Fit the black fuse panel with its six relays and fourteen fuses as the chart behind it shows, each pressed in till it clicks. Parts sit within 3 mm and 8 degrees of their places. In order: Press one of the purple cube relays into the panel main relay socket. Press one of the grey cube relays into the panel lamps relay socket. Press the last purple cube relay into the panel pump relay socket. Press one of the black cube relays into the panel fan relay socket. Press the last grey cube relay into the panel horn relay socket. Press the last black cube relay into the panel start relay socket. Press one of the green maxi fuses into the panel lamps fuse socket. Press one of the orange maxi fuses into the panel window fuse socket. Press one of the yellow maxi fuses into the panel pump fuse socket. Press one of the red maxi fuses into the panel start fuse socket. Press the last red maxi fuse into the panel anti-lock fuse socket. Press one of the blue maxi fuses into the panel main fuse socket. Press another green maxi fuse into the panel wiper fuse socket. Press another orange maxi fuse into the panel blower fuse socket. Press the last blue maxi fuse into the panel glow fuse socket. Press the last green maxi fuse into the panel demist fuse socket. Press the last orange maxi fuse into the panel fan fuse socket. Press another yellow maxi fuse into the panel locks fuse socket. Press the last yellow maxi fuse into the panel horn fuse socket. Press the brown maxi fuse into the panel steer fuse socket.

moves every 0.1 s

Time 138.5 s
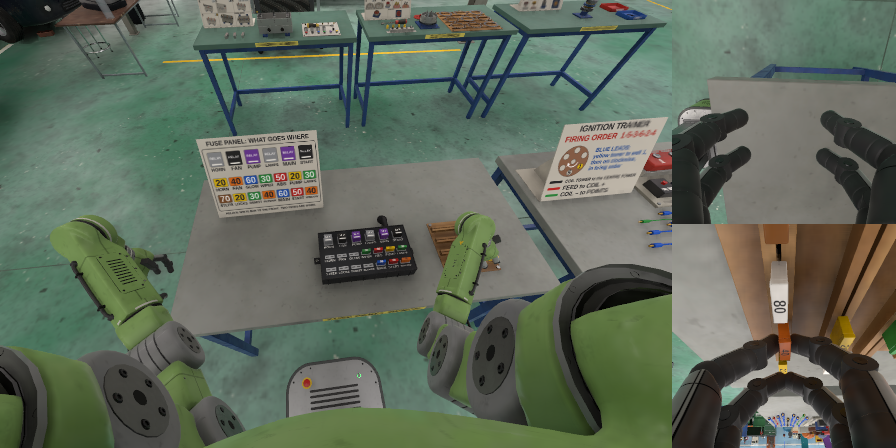C556 R630688344557582507487500599002t519492646i518510646m482505645r482496645e560642271 L375669313500600500487500599059t519538647i518462647m482463647r482538646e430616259 E493556

R499479499
R497469499
R487466498
R472469497
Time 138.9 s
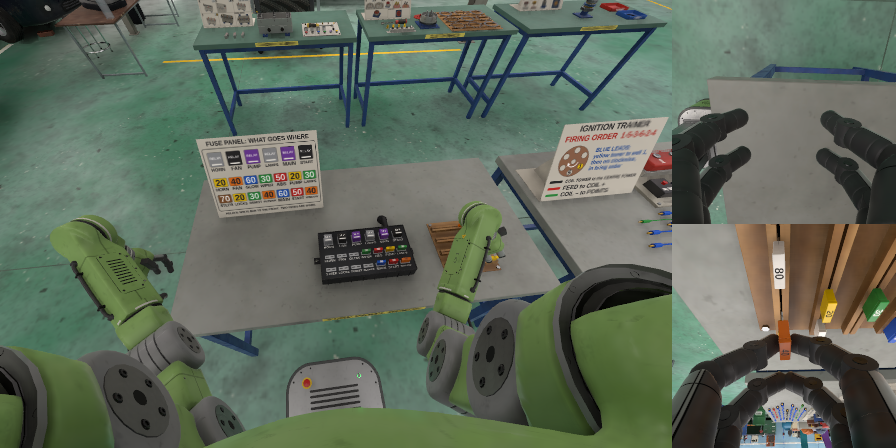C556 R626676344557582508487499599002t519492646i518510646m482505645r482496645e559641271 L375669313500600500487500599059t519538647i518462647m482463647r482538646e429616259 E493556

R459479496
R453489496
R450496495
R450499495
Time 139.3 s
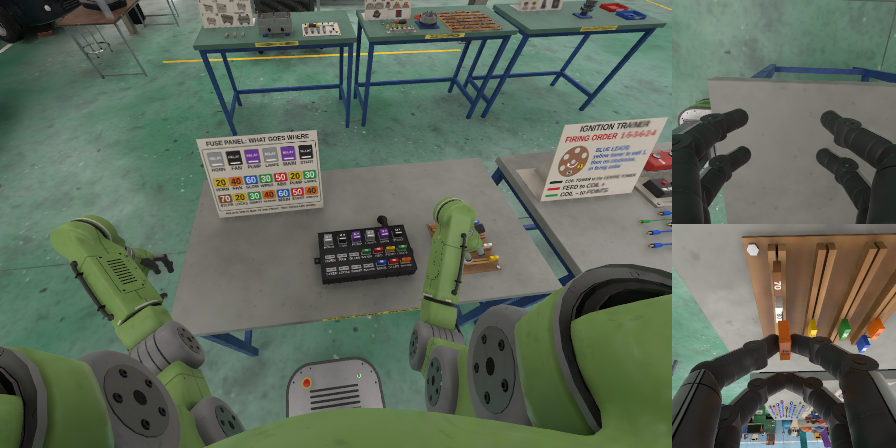C556 R606671342557582508487499599002t519492646i518510646m482505645r482496645e554642266 L375669313500600500487500599059t519538647i518462647m482463647r482538646e430616259 E493556

R450500496
R450500496
R450501495
R450500495
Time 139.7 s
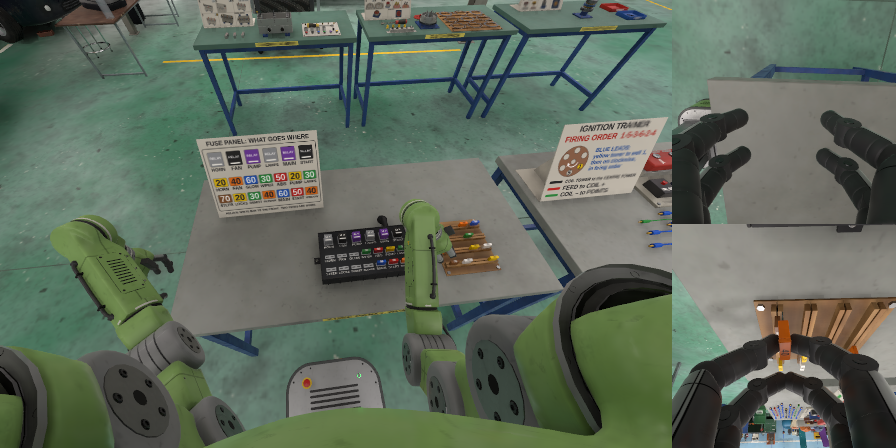C556 R585671341557582508487500599002t519492646i518510646m482505645r482496645e550643262 L375669313500600500487500599059t519538647i518462647m482463647r482538646e430616259 E493556

R450500495
R450501496
R450501496
R450501495
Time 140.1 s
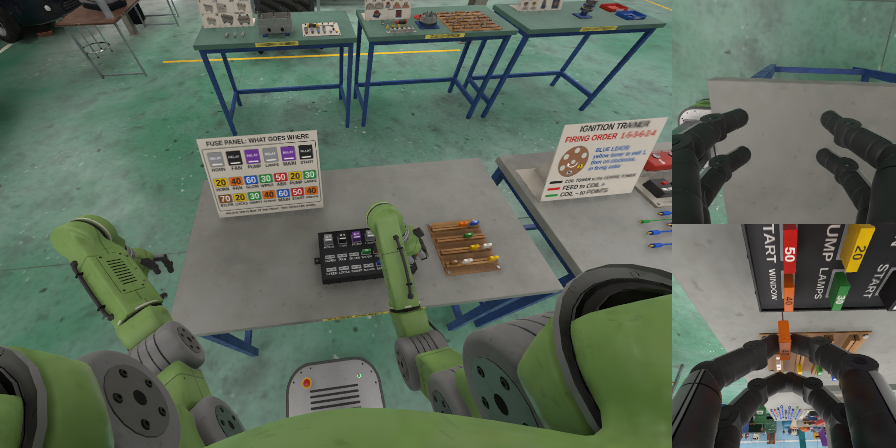C556 R563671339557582508487499599002t519492646i518510646m482505645r482496645e547642262 L375669313500600500487500599059t519538647i518462647m482463647r482538646e430616259 E493556

R450500495
R450500495
R451502496
R451504496
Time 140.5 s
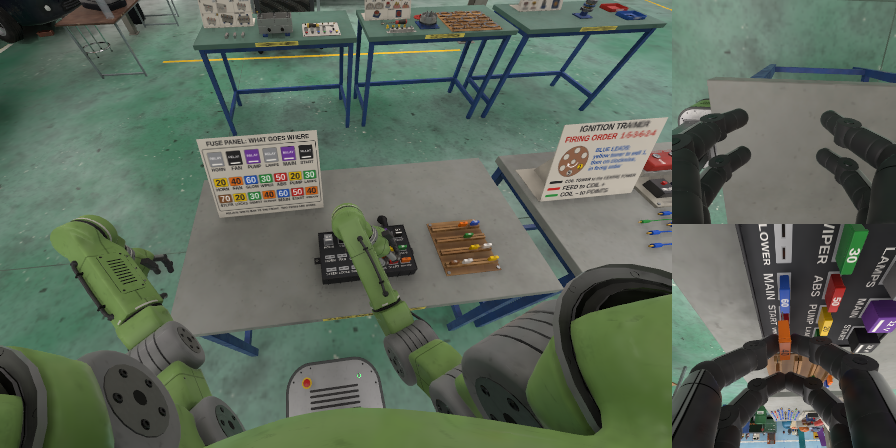C556 R542672337557582508487500599002t519492646i518510646m482505645r482496645e542640266 L375669313500600500487500599059t519538647i518462647m482463647r482538646e430616259 E493556

R460509496e487486507
R474515496e492494504
R487517498e496501502
R496512499e499502500
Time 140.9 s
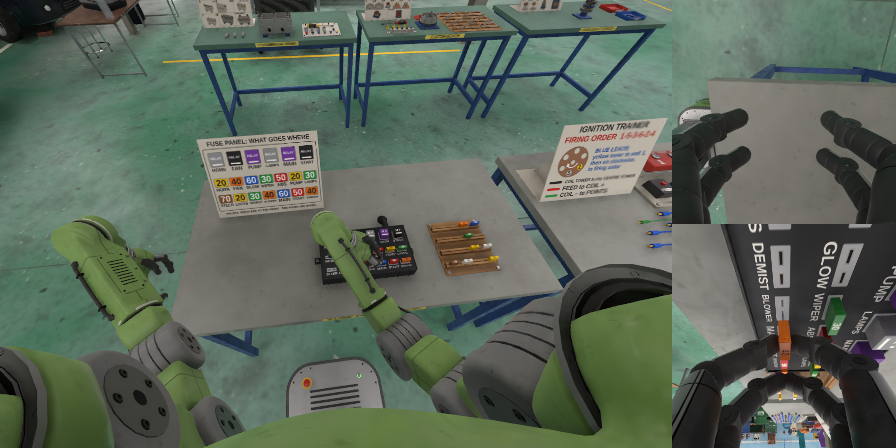C556 R532678337557582507487500599002t519492646i518510646m482505645r482496645e538637268 L375669313500600500487500599059t519538647i518462647m482463647r482538646e430616259 E493556

R501505499
hold
hold
hold
R501501498501500500500
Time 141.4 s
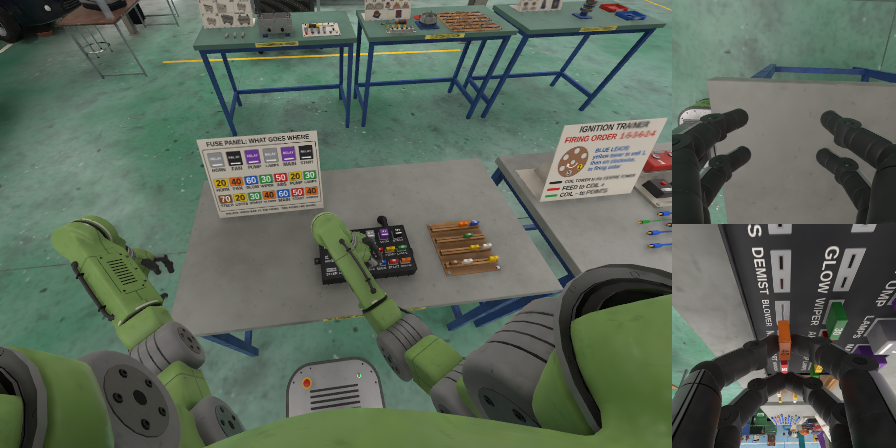C556 R532679337557582507487500599002t519492646i518510646m482505645r482496645e538637268 L375669313500600500487500599059t519538647i518462647m482463647r482538646e430616259 E493556

R501503498
R501507499501499501500
R501509499
R501507499
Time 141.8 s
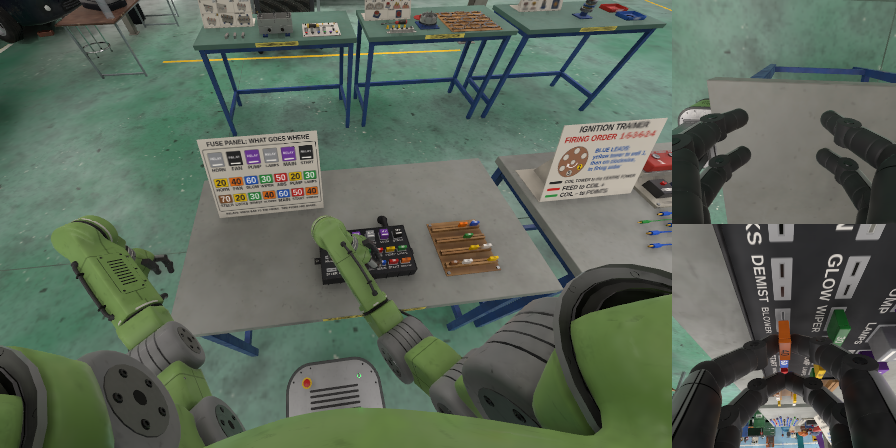C556 R532681336556582509487499599002t519492646i518510646m482505645r482496645e539639266 L375669313500600500487500599059t519538647i518462647m482463647r482538646e430616259 E493556

hold
hold
hold
R502505499
